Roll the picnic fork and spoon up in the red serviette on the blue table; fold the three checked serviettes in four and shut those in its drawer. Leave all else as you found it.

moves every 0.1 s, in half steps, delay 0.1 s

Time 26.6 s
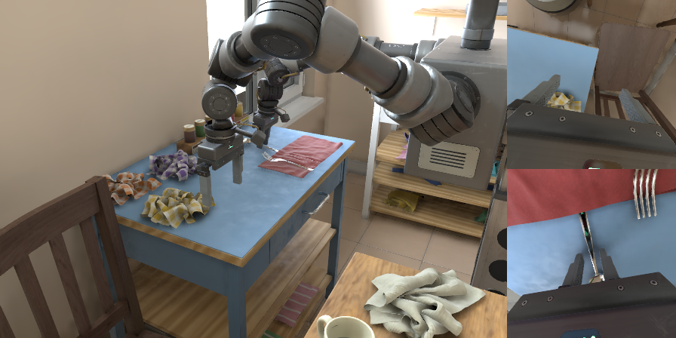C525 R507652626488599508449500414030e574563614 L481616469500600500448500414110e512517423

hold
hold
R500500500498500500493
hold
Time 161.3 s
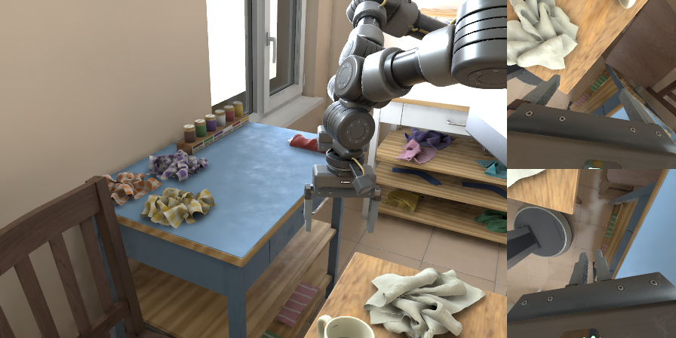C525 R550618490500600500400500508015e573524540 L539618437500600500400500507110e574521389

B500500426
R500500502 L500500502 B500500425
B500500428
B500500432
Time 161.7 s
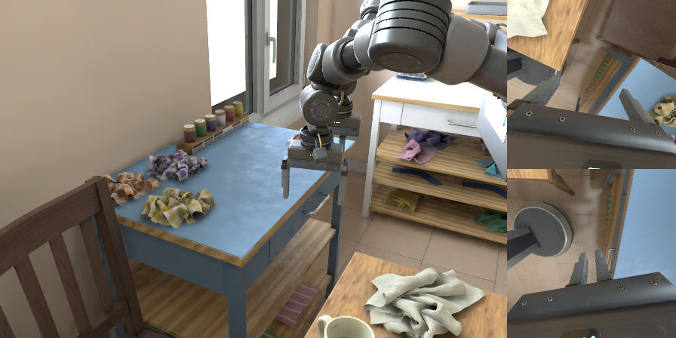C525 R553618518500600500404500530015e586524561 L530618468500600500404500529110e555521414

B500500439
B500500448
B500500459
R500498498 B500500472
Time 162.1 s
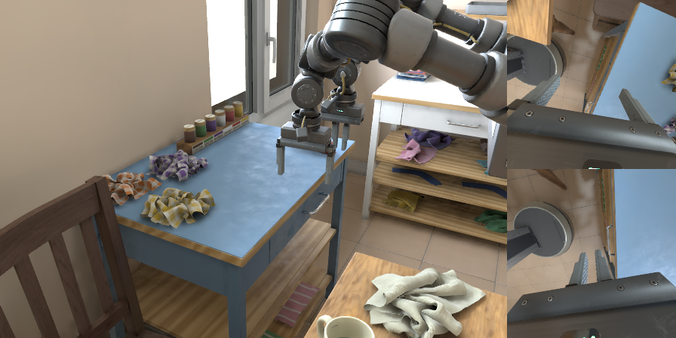C525 R560618539500600500411500546015e602524576 L529618494500600500411500545110e543521437

R499498496 L499498496 B500500485
L499500494
R499500496
hold
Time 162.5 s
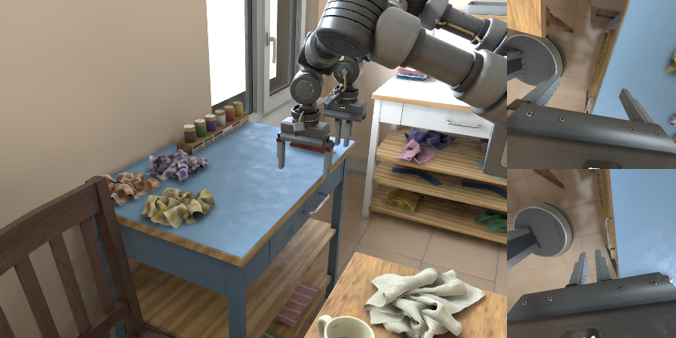C525 R562618543500600500413500549015e607524579 L529618499500600500413500549110e540521445

hold
hold
hold
hold
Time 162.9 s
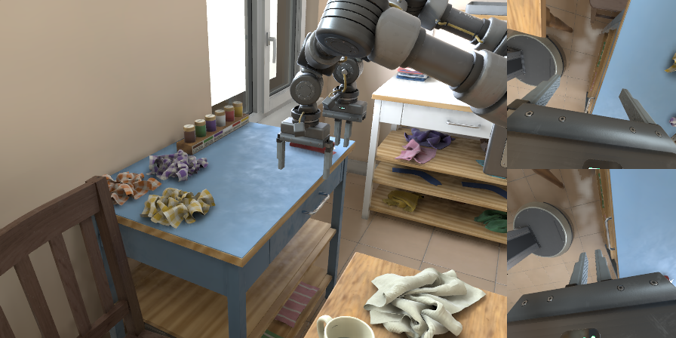C525 R562618543500600500413500549015e606524579 L529618499500600500413500549110e540521444

B501500500
B508500500
B520500499
B533500499
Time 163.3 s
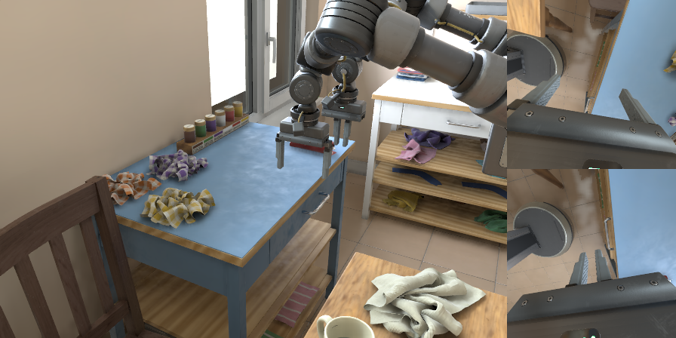C525 R561618543500600500413500549015e605524580 L529618499500600500413500549110e539521445

B544500498
B553500498
B560500498
B563500498
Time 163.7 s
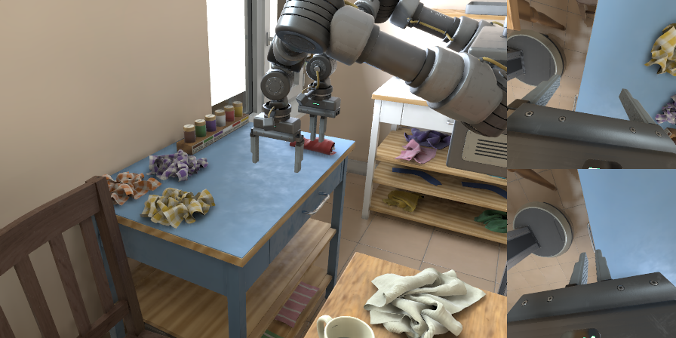C525 R543618554500600500413500550015e590524589 L510618510500600500413500549110e523521454

B563500497
B559500497
B553500498
B545500498
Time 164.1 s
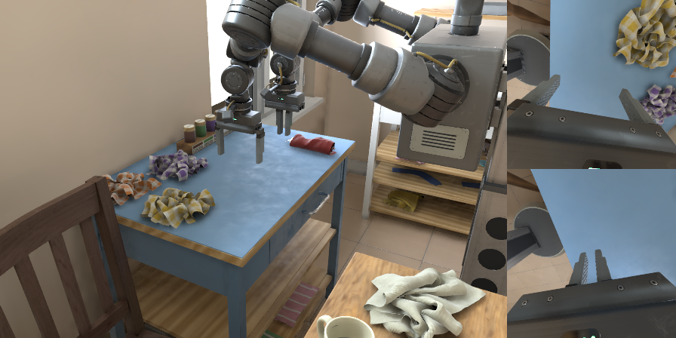C525 R519618568500600500414500550015e567524603 L486618525500600500413500550110e500521468

B534500499
B522500499
hold
hold
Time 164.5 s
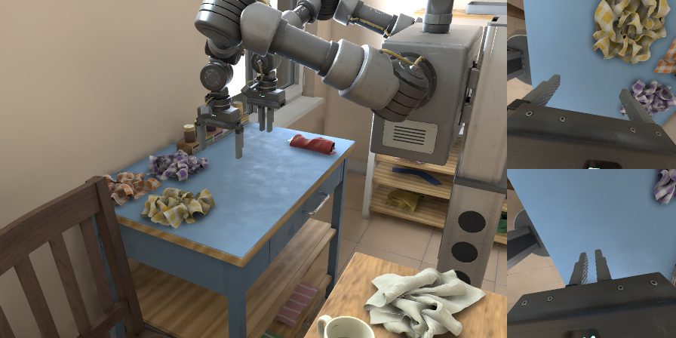C525 R508618575500600500414500551015e554524611 L475619532500600500413500550110e486521477

hold
hold
hold
hold
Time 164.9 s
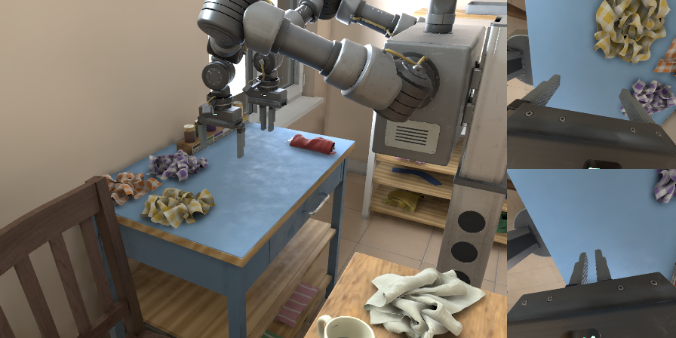C525 R509618575500600500414500551015e554524611 L476618531500600500413500550110e486521477

hold
hold
R481510507499514504525 L486510512500500500460e494518511
R458522515495526509500 L466522526500500500460e487536522
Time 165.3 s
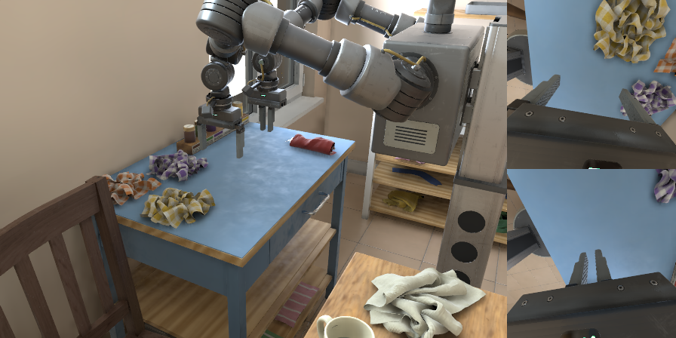C525 R509618575499600500414499551015e554524611 L476618532500600500413500550110e486521477

R446528518494530511500 L456528531500500500460e489536532
R448526518494532511500 L458526531500500500460
R452524516494532511500 L462524528500500500460
R452522514494532513500 L462522528500500502460
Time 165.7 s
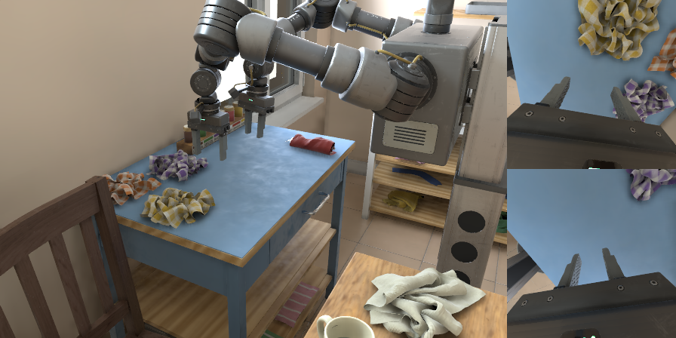C525 R498624579492600497429496570040e552530613 L467624538500600500413500550069e484527483

R450524516496532513500 L460524530500500502472
R450526518496530511500 L460526530e496540539
R450526516494530511500 L460526530e498540539
R450524514494532511500 L460524528
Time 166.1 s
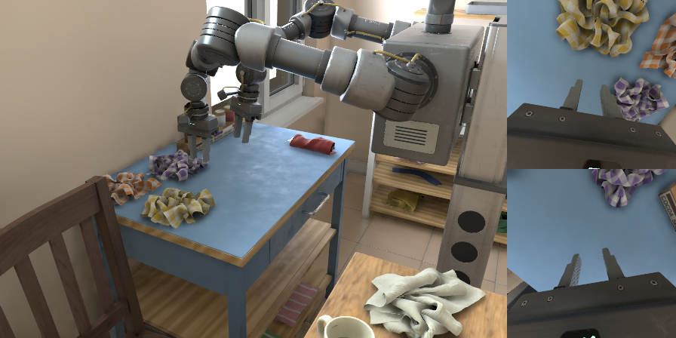C525 R487629582483598496447494585040e550538613 L458629544500600500413500550034e483534492

R452524516496532511500 L462522530
R452524516496530511500 L462524530
R450524516496530513500 L460526528e511546555
R450526516494532513500 L458526529e515550558
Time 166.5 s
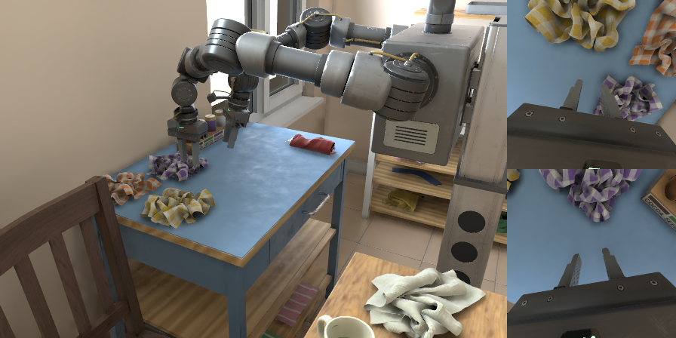C525 R478634585475597497466495594040e548546611 L451634550500600500413500550034e485541503

R452526518494532511500 L460526528500500500500e523556569
R456522515496528511500 L464522528e532562576
R471512509497518509500 L478512518e526542551
L491504507
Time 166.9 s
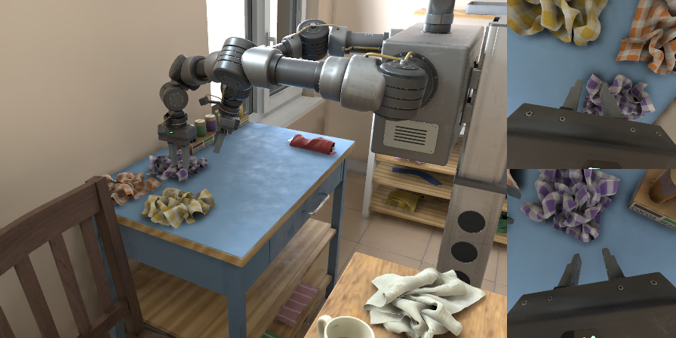C525 R467639588467594499489497599040e546555607 L442639556501600500414501550034e490554517

hold
L500498498
hold
hold
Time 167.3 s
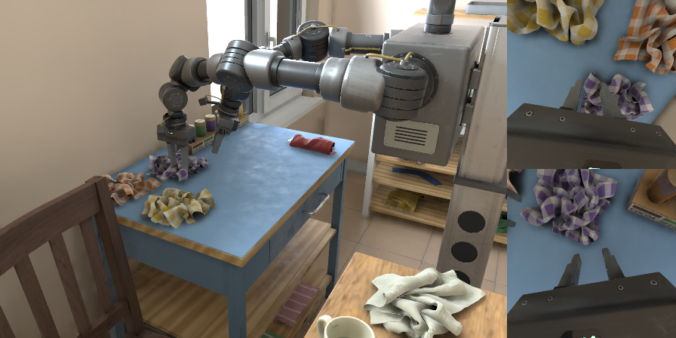C525 R466640589465594500492497600040e546556607 L441640557500600500413500550034e491556520

R494512501500500500492 L498512500500500500497
R490524502 L498524500500500500497
R488530500 L498530500
R486528502 L498530500
